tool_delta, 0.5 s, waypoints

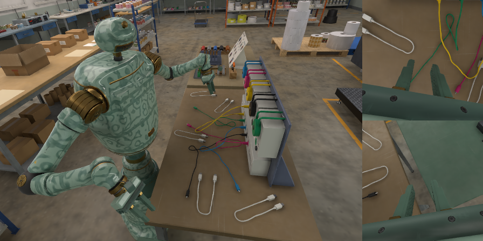R -146 652 377, 61 75 -27, -39 -1 -92, 32. L 170 631 1194, 27 95 -13, -41 0 -91, 32. Base. Camera 1674, -3 58 81, 100 5 0

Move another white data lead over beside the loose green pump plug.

R500500501500500500500 L485479631496463522500 B500500500
